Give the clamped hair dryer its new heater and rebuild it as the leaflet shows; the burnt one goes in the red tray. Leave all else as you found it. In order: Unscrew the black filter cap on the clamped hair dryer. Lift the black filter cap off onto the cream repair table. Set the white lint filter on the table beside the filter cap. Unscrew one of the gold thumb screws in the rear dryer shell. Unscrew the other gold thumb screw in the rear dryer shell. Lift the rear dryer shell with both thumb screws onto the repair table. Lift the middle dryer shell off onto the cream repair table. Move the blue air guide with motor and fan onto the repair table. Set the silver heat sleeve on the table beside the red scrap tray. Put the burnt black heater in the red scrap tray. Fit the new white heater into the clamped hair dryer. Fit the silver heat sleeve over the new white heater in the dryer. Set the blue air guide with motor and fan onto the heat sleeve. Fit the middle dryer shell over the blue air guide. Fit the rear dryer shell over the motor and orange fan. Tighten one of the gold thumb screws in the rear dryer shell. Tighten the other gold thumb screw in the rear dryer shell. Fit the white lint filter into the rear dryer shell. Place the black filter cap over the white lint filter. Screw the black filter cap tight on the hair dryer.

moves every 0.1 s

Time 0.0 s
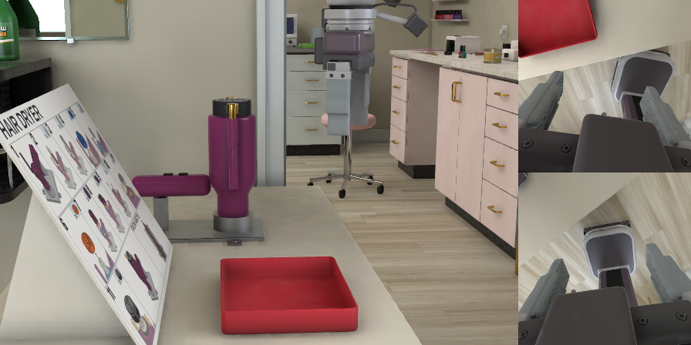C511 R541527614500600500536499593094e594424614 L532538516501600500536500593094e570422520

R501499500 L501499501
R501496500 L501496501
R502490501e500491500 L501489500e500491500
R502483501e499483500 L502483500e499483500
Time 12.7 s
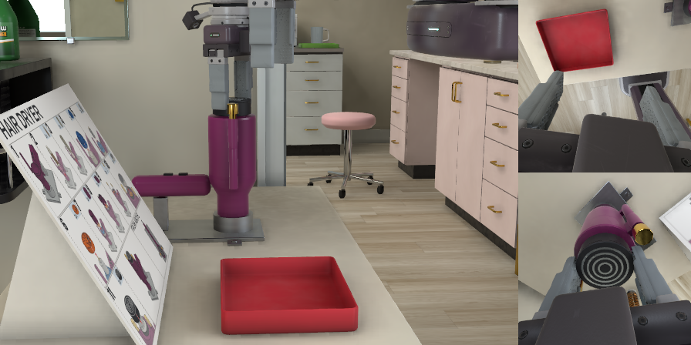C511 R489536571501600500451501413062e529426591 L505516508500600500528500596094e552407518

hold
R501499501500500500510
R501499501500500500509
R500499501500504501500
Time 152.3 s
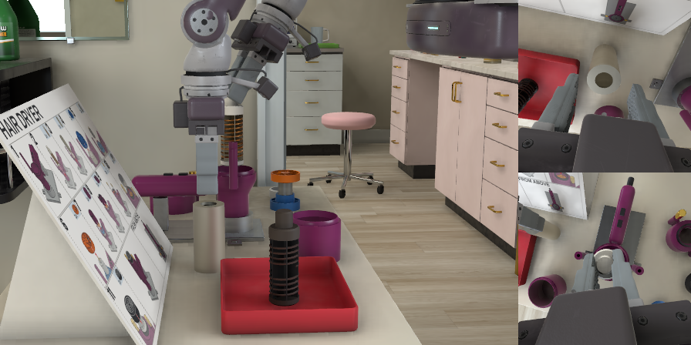C511 R488533570453585476455500589020e536418594 L482560522500600500494500600060e525447524

R501499501
hold
R501500501 L501501501
R501507500 L501508501
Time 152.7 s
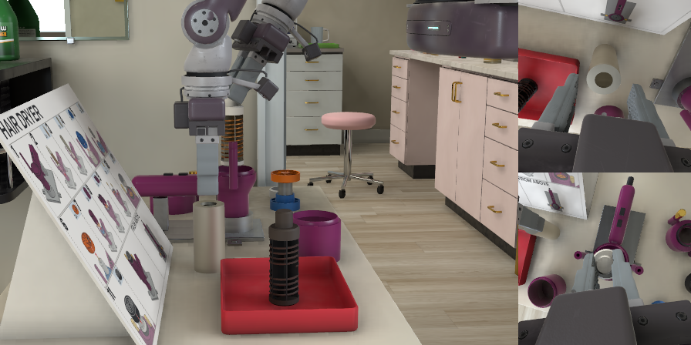C511 R488534570452585476455500589020e536418594 L482561522500600500494500600060e525448524

R501515500 L501515500
R501521500 L501518500
R501524500 L501517500
R502525500 L501509500
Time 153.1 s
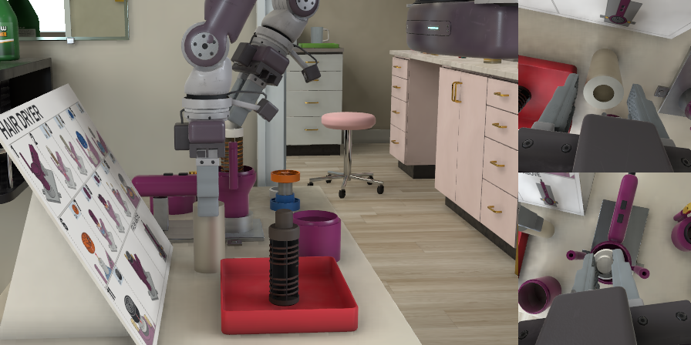C511 R488544570453585476455500589020e531426592 L482569522500600500494500600060e523454524

R502525501
R502524501 L501499501
R501523501 L501499501
R501517501
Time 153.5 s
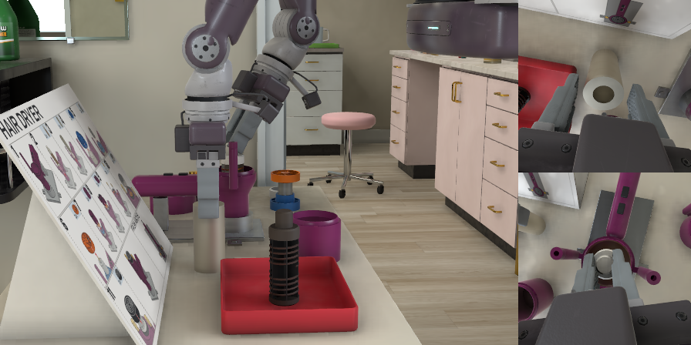C511 R488555570453585476455500589020e526436589 L482569522500600500494500600060e523455524

R501511501
R501509500501500500500
R501508500
R501509501
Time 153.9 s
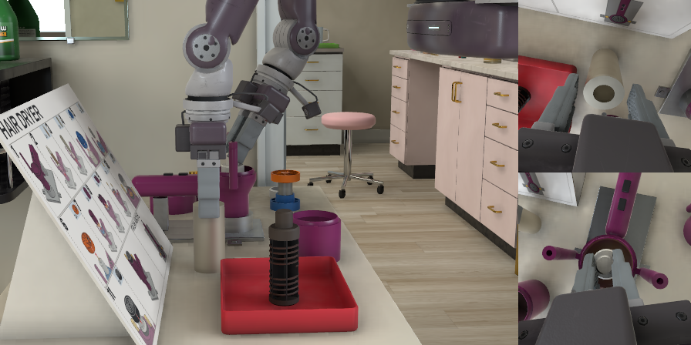C511 R488558570452585476455500589020e525440588 L483569522500600500494500600060e523454524

R501509501
R501510502
hold
hold
hold
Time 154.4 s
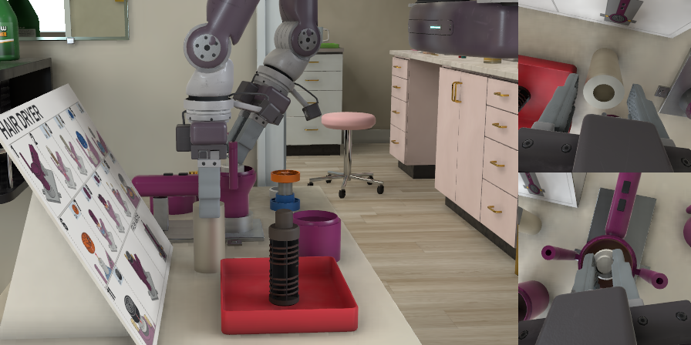C511 R488558570451584476455500589020e525441588 L483569522500600500494500600060e523455524

hold
L499500500
L498500500
hold
hold
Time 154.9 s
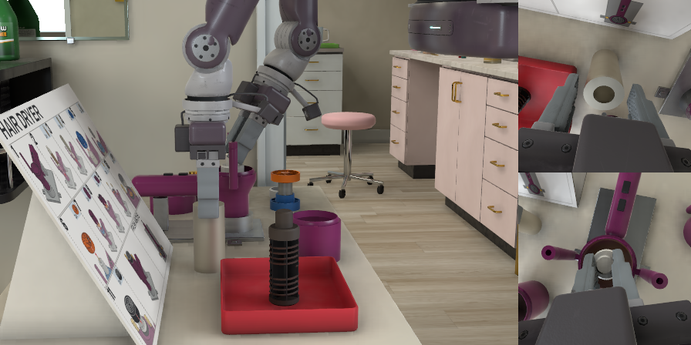C511 R488558570451584476455500589020e525441588 L482569522500600500494500600060e523455523

hold
R501507501 L499500500500500500478
R501504501
R501501501
R502499501
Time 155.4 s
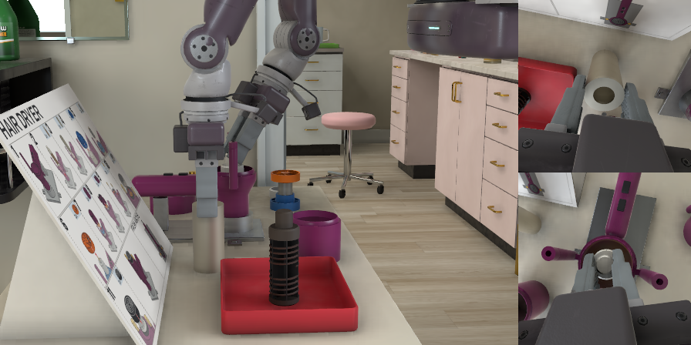C511 R488558570452584476455500589020e525441588 L482569522500600500494500600045e523455523

R502498501
hold
L502499501500500500490
hold
hold
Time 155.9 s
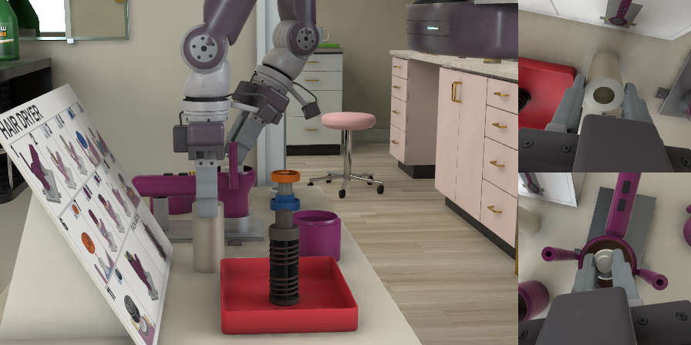C511 R488558570452585476455500589020e525441588 L482569522500600500494500600045e523455523

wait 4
L502499501
L503499501
hold
hold
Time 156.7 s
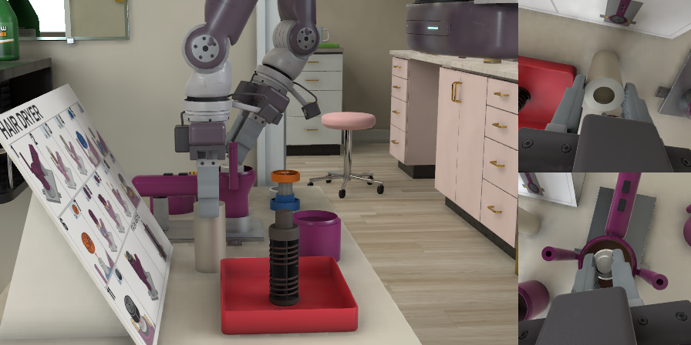C511 R488558570452585476455500589020e525441588 L483569522500600500494500600045e523454524

hold
R502498501500500500514
hold
hold
hold
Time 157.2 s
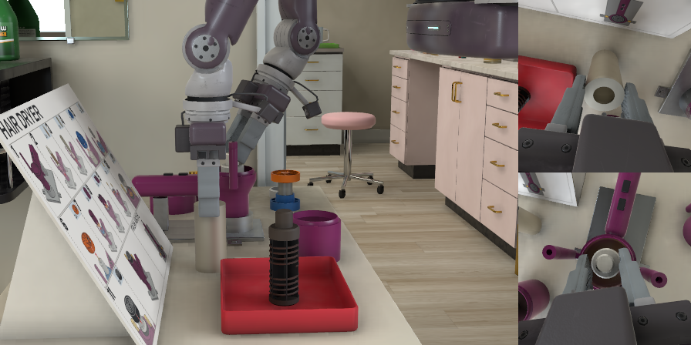C511 R488558570452584476455500589034e525440588 L483569522500600500494500600045e523454524

hold
hold
hold
R501499501500500500466
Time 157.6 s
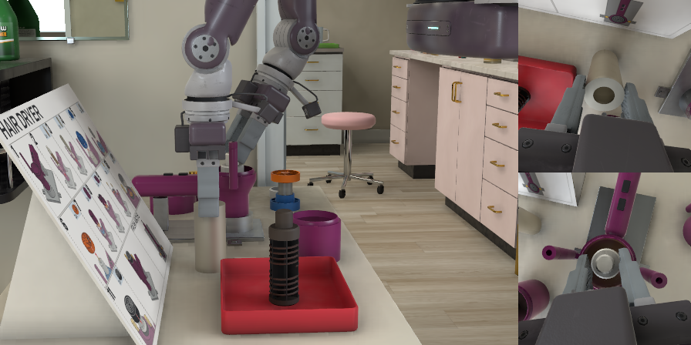C511 R488558570452585476455500589034e525440588 L483569522500600500494500600045e523455523

hold
hold
R501500500
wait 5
R500503500
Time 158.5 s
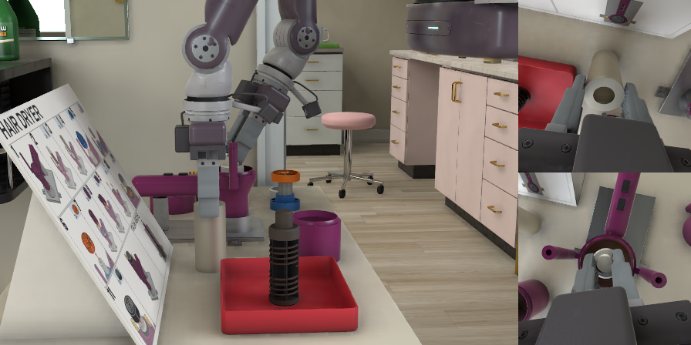C511 R488558570452585476455500589020e525440588 L483569522500600500494500600045e523455523

R499506499
R499509499
R498512499
R499513500
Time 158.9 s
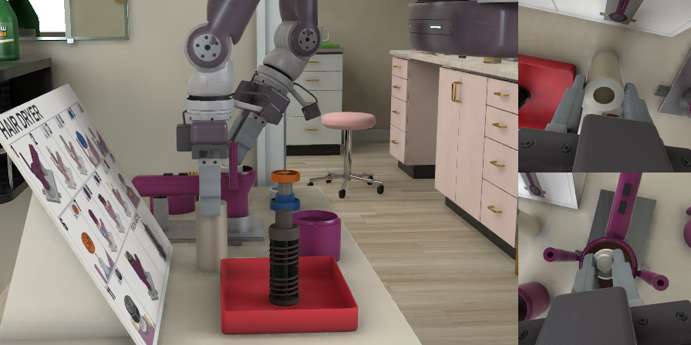C511 R488558570451583475455500589020e525441588 L483569522500600500494500600045e523455524

hold
hold
R501509501
R502505502
R503502502
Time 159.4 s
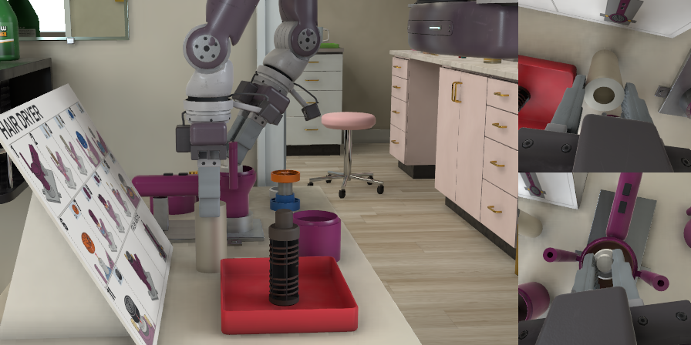C511 R488558570451583475455500589020e525441588 L483569522500600500494500600045e523455523

R503499502
R503498502
hold
hold
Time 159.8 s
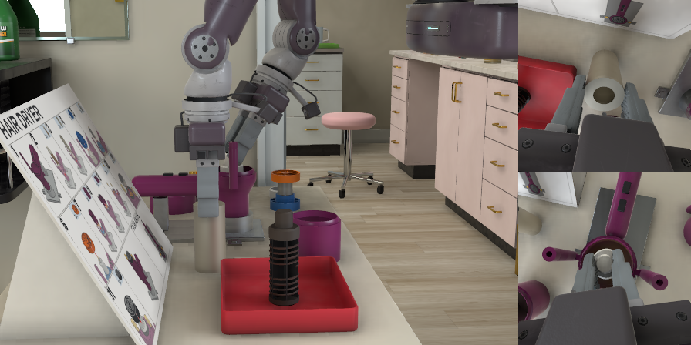C511 R488558570452584476455500589020e525440588 L482569522500600500494500600045e523455523

R502498501501500500514
hold
hold
hold
hold
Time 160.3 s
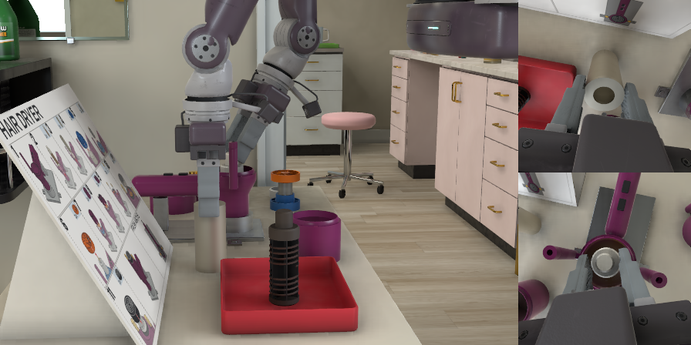C511 R488558570452585477455499589034e526440588 L483569522500600500494500600045e523455524

hold
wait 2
R501498501
R501492501
R501484500
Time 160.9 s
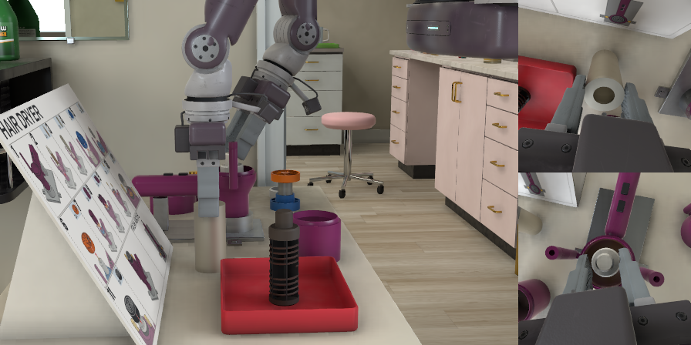C511 R488556570452585477455499589034e526439589 L483569522500600500494500600045e523455523

R501475500
R501470500
R501474500
R501482500
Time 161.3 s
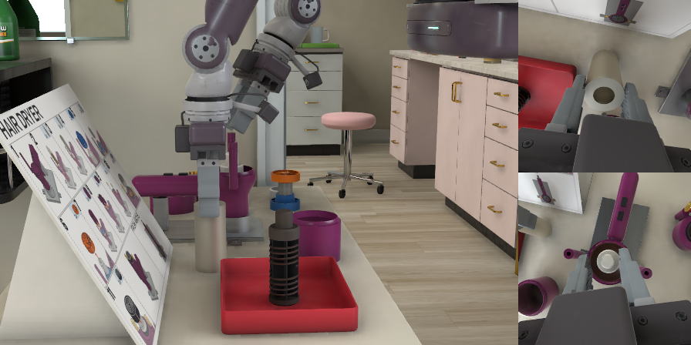C511 R488545570452585477455499589034e530429591 L483569522500600500494500600045e523455523

R500491501
hold
hold
hold
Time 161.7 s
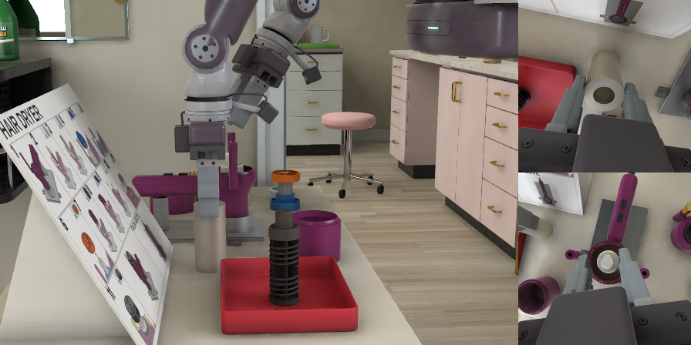C511 R488543570452585477455499589034e531427591 L483569522500600500494500600045e523455523

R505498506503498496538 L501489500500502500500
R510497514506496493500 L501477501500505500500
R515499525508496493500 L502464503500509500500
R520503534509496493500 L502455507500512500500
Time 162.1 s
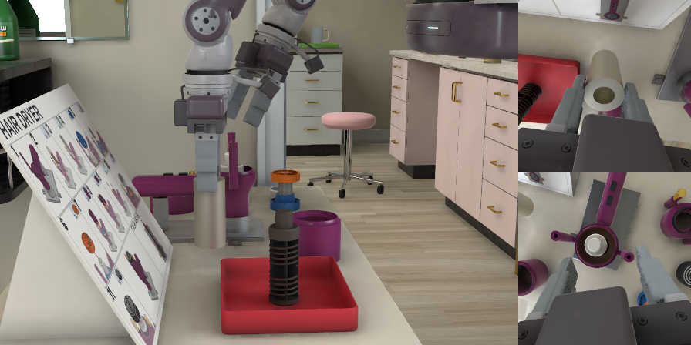C511 R493543578461591483450495587072e532424594 L483557522499600500504500600045e525447524

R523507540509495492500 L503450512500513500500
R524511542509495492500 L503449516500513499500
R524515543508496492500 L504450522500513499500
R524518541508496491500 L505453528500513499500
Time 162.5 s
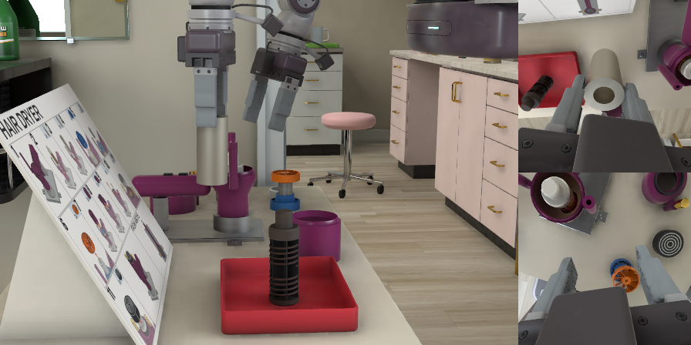C511 R503548596474596492443491582072e529424603 L484536531499600500524500597046e533430528

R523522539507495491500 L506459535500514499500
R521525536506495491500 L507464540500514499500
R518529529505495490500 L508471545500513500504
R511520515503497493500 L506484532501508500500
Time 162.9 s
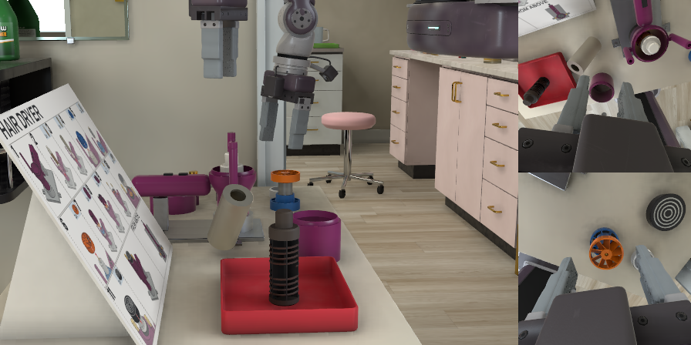C511 R510559609487599497436493577072e522432611 L486522546499600499540501591037e539421536

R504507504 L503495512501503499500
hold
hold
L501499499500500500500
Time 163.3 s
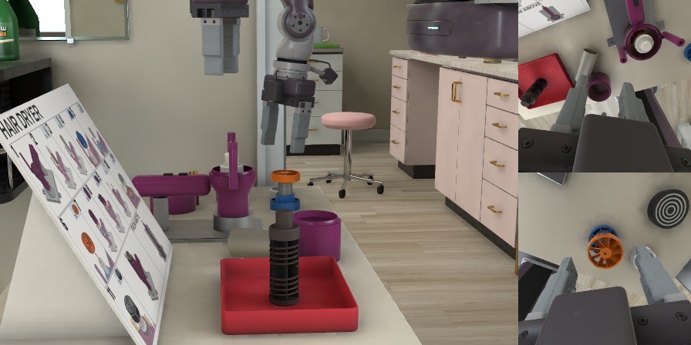C511 R511561610489599498436494576072e521434611 L486521549500600500543500590039e540420537

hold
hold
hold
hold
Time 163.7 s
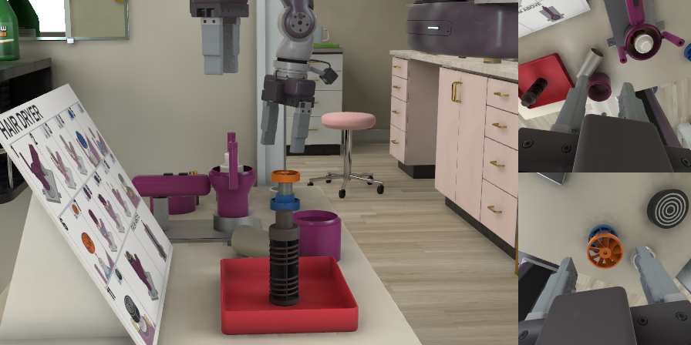C511 R511561610489599498436494576072e521434611 L486521549500600500543500590039e540420537

hold
hold
hold
L504507497500504500521
L507517494500507500500
